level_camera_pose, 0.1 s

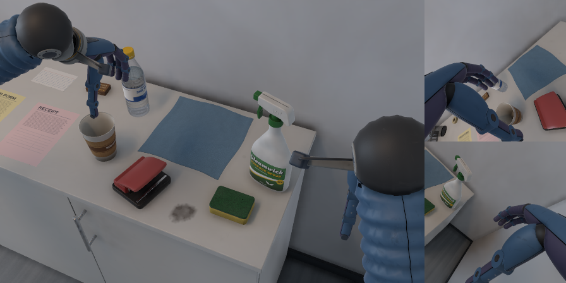R 211 579 404, 0 100 0, 41 0 91, 116, tips 15 -27 139, 23 111 142, 6 111 142, -11 111 137. L -228 625 703, 0 100 0, -35 0 -94, 103, tips 15 17 141, 23 -101 142, 6 -101 142, -10 -102 137. Camera 917, -1 74 67, 100 2 0
R553645351500600500541500591116t500500500i500500500m500500500r500500500 L443656426500600500465500406103t500500500i500500500m500500500r500500500

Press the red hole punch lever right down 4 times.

L446662424500600500469500405094t500496500i500505500m500505500r500505500
